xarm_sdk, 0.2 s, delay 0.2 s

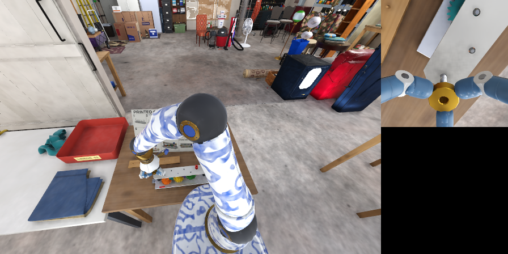R 318 296 128, 2 -1 -100, -100 -2 -1, 25, tips 0 -21 132, 17 10 132, -18 11 132. Base. Camera 19 142 778, 68 -8 -73, -11 -99 0
arm.set_servo_cartesian([317.7, 296.2, 128.3, -179.2, -0.7, -88.8])
arm.set_gripper_position(151)
arm.move_thumb(0.0, -21.3, 131.8)
arm.move_index(17.4, 9.8, 131.9)
arm.move_middle(-17.8, 10.5, 132.0)
base.move(0.0, 0.0, 0.0)

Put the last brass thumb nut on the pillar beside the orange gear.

arm.set_servo_cartesian([317.7, 295.5, 125.9, -179.2, -0.7, -88.8])
arm.set_gripper_position(61)
arm.move_thumb(0.0, -17.4, 130.0)
arm.move_index(11.9, 8.0, 128.8)
arm.move_middle(-11.3, 6.7, 128.7)
base.move(0.0, -0.3, 0.0)
